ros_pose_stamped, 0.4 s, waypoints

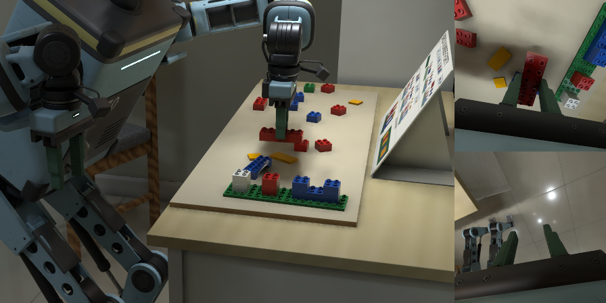R 293 -455 971, -1 0 -100, 0 -100 0, 46. L 472 99 893, 0 0 -100, 19 -98 -1, 30. Base. Camera 956 -1356 1436, -36 86 -36, 92 39 0
right_pose: {position: {x: 0.2928, y: -0.4547, z: 0.9709}, orientation: {x: -1.000, y: 0.000, z: 0.004, w: 0.001}}
right_gripper: {position: 0.0463}
left_pose: {position: {x: 0.4721, y: 0.0990, z: 0.8929}, orientation: {x: -0.995, y: -0.097, z: 0.002, w: 0.003}}
left_gripper: {position: 0.0303}
base: {forward: 0.0000, left: 0.0000, turn_left: 0.000}

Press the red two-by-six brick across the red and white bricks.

right_pose: {position: {x: 0.2928, y: -0.4547, z: 0.9706}, orientation: {x: -1.000, y: 0.000, z: 0.004, w: 0.002}}
left_pose: {position: {x: 0.4671, y: 0.0023, z: 0.8886}, orientation: {x: -0.997, y: -0.071, z: 0.002, w: 0.001}}
left_gripper: {position: 0.0001}
base: {forward: -0.0001, left: -0.0002, turn_left: 0.000}
